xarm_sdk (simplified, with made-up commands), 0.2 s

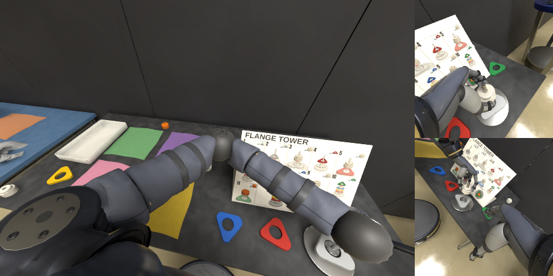R 343 -484 222, -13 12 -98, 72 70 -1, 96, tips 16 -12 123, 24 105 124, 7 106 125, -10 41 66, -22 39 59. L 399 -251 137, -5 -42 -91, -100 9 1, 42, tips 15 -16 124, 24 -73 125, 6 -74 125, -10 -43 55, -22 -41 51. Base. Head 30 42. Camera 123 41 587, 64 37 -67, 50 -87 0
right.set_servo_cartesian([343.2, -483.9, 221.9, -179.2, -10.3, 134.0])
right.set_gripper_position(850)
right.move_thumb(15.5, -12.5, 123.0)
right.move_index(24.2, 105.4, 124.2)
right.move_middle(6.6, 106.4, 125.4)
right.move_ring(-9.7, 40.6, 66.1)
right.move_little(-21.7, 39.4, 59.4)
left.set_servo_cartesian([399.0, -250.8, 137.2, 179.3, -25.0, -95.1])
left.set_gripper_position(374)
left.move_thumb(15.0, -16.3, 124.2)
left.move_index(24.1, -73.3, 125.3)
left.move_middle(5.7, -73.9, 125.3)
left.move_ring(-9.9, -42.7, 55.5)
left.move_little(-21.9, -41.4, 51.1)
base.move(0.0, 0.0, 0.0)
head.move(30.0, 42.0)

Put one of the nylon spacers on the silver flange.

right.set_servo_cartesian([343.1, -483.8, 222.1, -179.2, -10.3, 134.0])
right.move_thumb(15.8, -12.7, 123.2)
right.move_index(24.1, 105.0, 124.3)
right.move_middle(6.7, 106.9, 124.7)
right.move_ring(-9.8, 40.4, 65.9)
right.move_little(-21.5, 39.4, 59.4)
left.set_servo_cartesian([398.6, -250.2, 132.0, 179.4, -25.0, -95.1])
left.set_gripper_position(246)
left.move_thumb(16.5, -35.3, 120.5)
left.move_index(23.1, -64.0, 123.5)
left.move_middle(6.2, -64.5, 122.4)
left.move_ring(-10.0, -42.9, 55.2)
left.move_little(-21.2, -40.6, 52.0)
